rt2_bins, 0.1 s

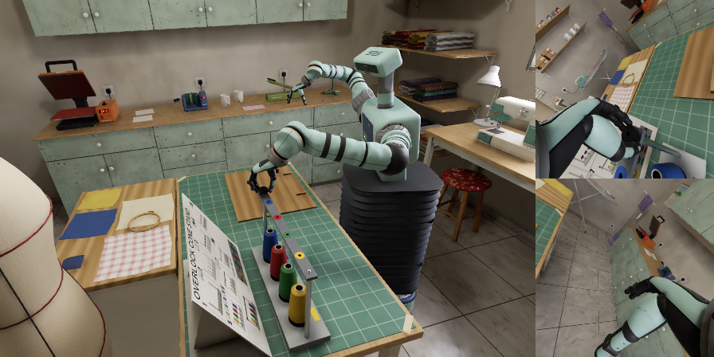R 399 -398 1142, 0 -1 -100, 91 -42 0, 81, tips 13 -10 103, 18 89 104, 3 90 105. L 546 494 1119, -1 1 -100, -98 21 1, 26, tips 13 -20 104, 21 -58 105, 6 -60 105. Base. Camera 487 1316 1607, 5 -88 -48, -100 -3 -4

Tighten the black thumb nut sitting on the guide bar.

0 128 128 128 128 128 128 0 128 128 128 128 128 128 128 128 128 128 128 128 128 127 169 162 128 129 128 128 128 128 128 128 128 128 128 128
